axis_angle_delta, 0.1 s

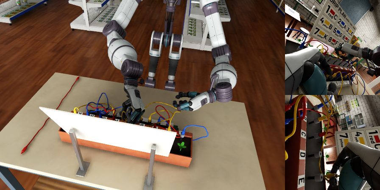R 1001 -73 146, 51 -36 -78, 67 73 10, 1, tips 23 38 133, 28 64 135, 8 56 79. L 804 132 158, -20 -93 -31, -98 21 1, 13, tips 24 -35 133, 26 -81 136, 9 -54 92. Base. Camera 1589 101 861, -74 -13 -66, -21 98 4

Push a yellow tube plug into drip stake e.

right position: -0.6 -0.1 0.1; rotation: 0.68 -0.72 0.16 0.1; gripper: 0.0; thumb: 0.3 1.7 -0.7; index: 0.3 -1.5 -0.9; middle: 0.0 0.0 0.0
left position: 0.0 0.0 0.0; gripper: 1.3; thumb: 0.1 0.0 -0.1; index: 0.0 -0.1 -0.1; middle: 0.0 0.0 0.0
base: 0.0 0.0 0.0
